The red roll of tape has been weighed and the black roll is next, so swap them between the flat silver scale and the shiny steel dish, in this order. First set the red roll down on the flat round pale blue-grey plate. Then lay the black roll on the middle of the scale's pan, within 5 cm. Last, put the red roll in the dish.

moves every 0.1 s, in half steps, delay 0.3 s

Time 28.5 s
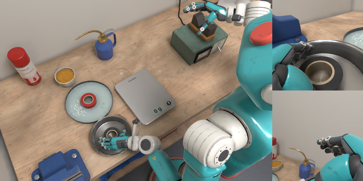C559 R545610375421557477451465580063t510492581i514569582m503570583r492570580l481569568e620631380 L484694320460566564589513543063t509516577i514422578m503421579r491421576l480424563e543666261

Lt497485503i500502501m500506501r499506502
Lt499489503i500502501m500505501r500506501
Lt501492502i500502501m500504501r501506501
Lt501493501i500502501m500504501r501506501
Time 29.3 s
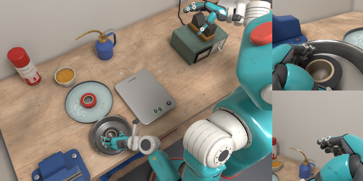C559 R545610375421557477451465580063t510492581i514569582m503570583r492570580l481569568e620631380 L484694320460566564589513543060t504499583i514427581m502431581r490434579l481431567e543666261

Lt498492500i500503501
L503484503500504500500r501504500
L508464510500510500500
L520452528500518500500
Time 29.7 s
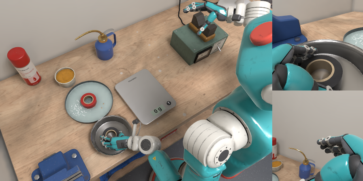C559 R545610375421557477451465580063t510492581i514569582m503570583r492570580l481569568e620631380 L484694320460566564589513543059t505499583i514429582m502431581r490434579l481431568e543666261

L535450553500526500500
L544458571500530500500e470508521
L548470580500532500500e471514534
L550480581500532500500e477518544
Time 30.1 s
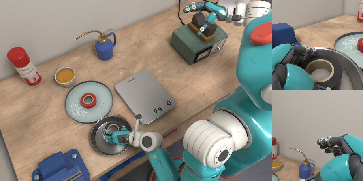C559 R545610375421557477451465580063t510492581i514569582m503570583r492570580l481569568e620631380 L487686325466566567593513534058t504499582i514431582m502431581r490434579l481431568e541666260

L550488581501532502500e484518550
L551496583503530501500e486516555
L551502583502530499500
L550508581500532500500
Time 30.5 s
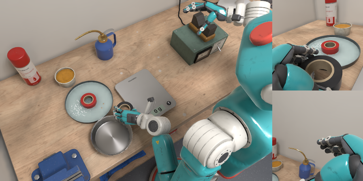C559 R545610375421557477451465580063t510492581i514569582m503570583r492570580l481569568e620631380 L498681342483566573598513512058t504499582i514431582m502431581r490434579l481431568e536668266

L548516575500534500500
L537522558500530500500
L523526536500522500500
L511520517500514500500
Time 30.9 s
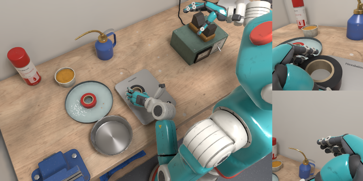C559 R545610375421557477451465580063t510492581i514569582m503570583r492570580l481569568e620631380 L509682361500566575598513489058t504499582i514431582m502431581r490434579l481431568e534671278

hold
hold
hold
hold
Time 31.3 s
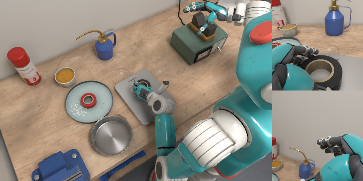C559 R545610375421557477451465580063t510492581i514569582m503570583r492570580l481569568e620631380 L514687368510566574596513475058t504499582i514431582m502431581r490434579l481431568e532672284

L501518497502500499500
L503536497
L500532496
L500520496
hold
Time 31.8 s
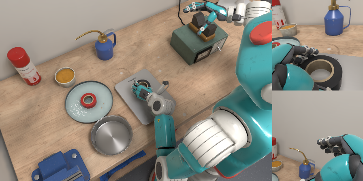C559 R545610375421557477451465580063t510492581i514569582m503570583r492570580l481569568e620631380 L514688368511566575596513475058t504499582i514431582m502431581r490434579l481431568e532672284

L501502497
hold
hold
L499498498t499494500i500501500m500503500r500503500
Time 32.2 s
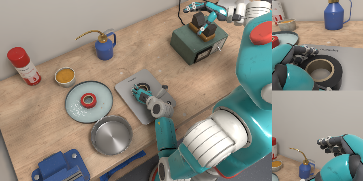C559 R545610375421557477451465580063t510492581i514569582m503570583r492570580l481569568e620631380 L514693368511565575596513475058t505499582i514431582m502431581r490434579l481431567e534672284

L499496498t500498500m500501500r500501500
Lt500501500i500499500m500499500r500499500l500499499
Lt500503500i500496499m500497500r500497500l500497498
Lt500505499i500494497m500495499r500495500
